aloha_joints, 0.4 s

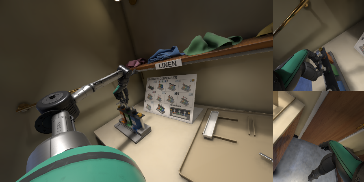R joints 37 54 -10 144 47 -101 46, 448 -217 94, 0 0 -100, 100 1 0, 96, tips 15 -12 123, 21 106 124, 4 106 125, -13 107 122, -28 104 102. L joints 57 115 -39 84 72 -96 88, 309 735 206, 0 -1 -100, 39 -92 1, 16, tips 15 -32 124, 24 -63 125, 6 -64 125, -10 -43 56, -22 -42 51. Torso joints 122. Base. Head 67 9. Camera 176 85 439, 32 91 -27, 88 -39 -27
[1.003, 2.011, -0.679, 1.473, 1.256, -1.676, 1.536, 0.17, 0.015, -0.032, 0.124, 0.024, -0.063, 0.125, 0.006, -0.064, 0.125, -0.010, -0.043, 0.056, -0.022, -0.042, 0.051, 0.645, 0.944, -0.169, 2.509, 0.819, -1.770, 0.808, 1.00, 0.015, -0.012, 0.123, 0.021, 0.106, 0.124, 0.004, 0.106, 0.125, -0.013, 0.107, 0.122, -0.028, 0.104, 0.102, 0.122, 0.000, 0.000, 0.000, 1.169, 0.166]

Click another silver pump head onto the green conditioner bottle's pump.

[1.010, 2.014, -0.692, 1.479, 1.259, -1.669, 1.541, 0.02, 0.017, -0.057, 0.114, 0.022, -0.051, 0.121, 0.006, -0.051, 0.120, -0.010, -0.043, 0.056, -0.021, -0.041, 0.051, 0.646, 0.944, -0.171, 2.509, 0.819, -1.771, 0.808, 1.00, 0.015, -0.012, 0.123, 0.021, 0.106, 0.124, 0.004, 0.106, 0.125, -0.013, 0.107, 0.122, -0.028, 0.104, 0.102, 0.122, 0.000, 0.000, 0.000, 1.168, 0.166]
